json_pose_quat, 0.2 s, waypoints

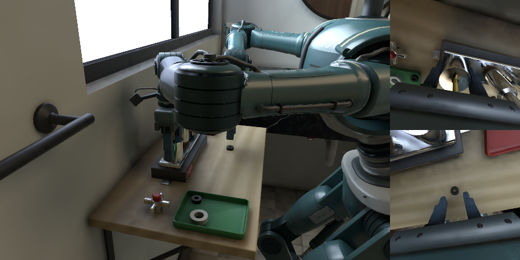R 323 -32 55, -1 0 -100, 1 -100 0, 36. L 445 145 65, -1 0 -100, 1 -100 0, 50. Base. Camera 229 762 392, 23 -89 -38, -97 -25 1
{"right": {"position": [0.323, -0.032, 0.055], "rotation": [0.000, 1.000, 0.003, -0.003], "gripper": 0.036}, "left": {"position": [0.445, 0.145, 0.065], "rotation": [0.001, -1.000, -0.003, 0.004], "gripper": 0.050}, "base": [0.000, 0.000, 0.000]}

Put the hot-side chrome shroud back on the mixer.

{"right": {"position": [0.324, -0.032, 0.047]}, "left": {"position": [0.445, 0.145, 0.062], "gripper": 0.041}}
